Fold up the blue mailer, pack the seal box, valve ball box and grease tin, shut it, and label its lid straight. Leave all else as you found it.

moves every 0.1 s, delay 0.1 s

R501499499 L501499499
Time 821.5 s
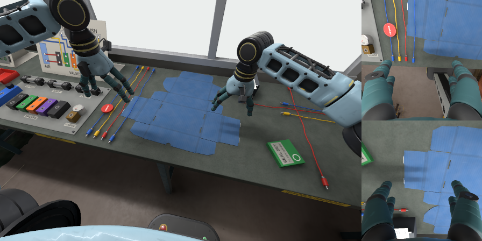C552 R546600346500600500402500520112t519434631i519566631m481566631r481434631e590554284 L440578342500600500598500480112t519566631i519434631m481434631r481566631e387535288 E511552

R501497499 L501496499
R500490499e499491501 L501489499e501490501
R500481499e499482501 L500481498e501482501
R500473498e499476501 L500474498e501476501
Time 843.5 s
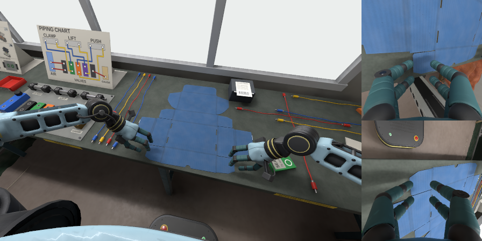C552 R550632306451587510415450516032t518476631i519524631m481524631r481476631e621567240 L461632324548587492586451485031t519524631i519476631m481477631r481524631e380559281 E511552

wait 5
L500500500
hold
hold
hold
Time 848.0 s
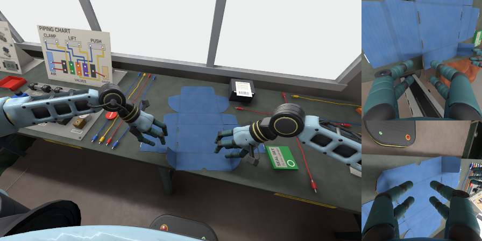C552 R535617312450586510415449516032t518476631i519524631m481524631r481476631e617567253 L477618323549587492585450484032t519524631i519476631m481476631r481524631e385557289 E511552

R531505553e489501522 L490505560e521502524
R531507555e485501526 L491507562
R531507554e482502528 L491507562
R531508553e479503529 L491508561
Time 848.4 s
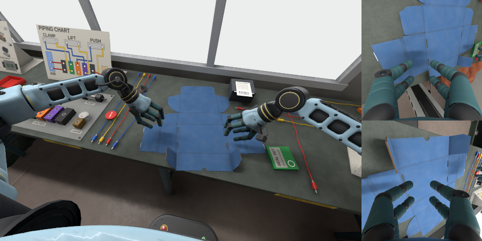C552 R548618332450586508415449516032t518476631i519524631m481524631r481476631e614567258 L472618346549586490585450484032t519524631i519476631m481476631r481524631e391558296 E511552

R528512553 L493513559
R524519551 L496519556
R517529548 L501529551
R512536542 L504536543
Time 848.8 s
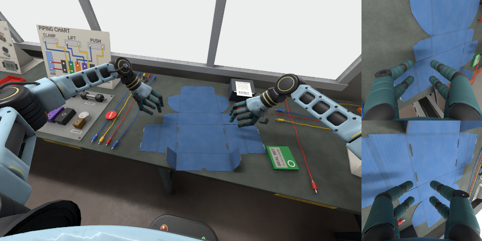C552 R557622349449586508416449516032t518476631i519524631m481524631r481476631e605568270 L470622365550586489585449484032t519524631i519476631m481476631r481524631e404561306 E511552

R506528526 L505528527
R502515511
hold
hold
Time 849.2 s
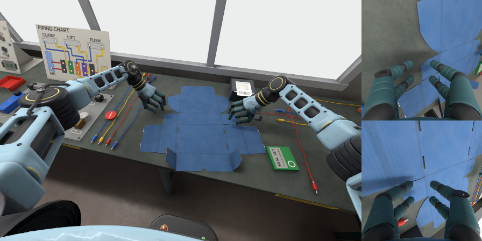C552 R560632360450586508415449516032t518476631i519524631m481524631r481476631e592571279 L471632377550586490585449484032t519524631i519476631m481476631r481524631e419566311 E511552

R500499498
L503500497500499501500
L515497484501498506500
L529494468501497512500
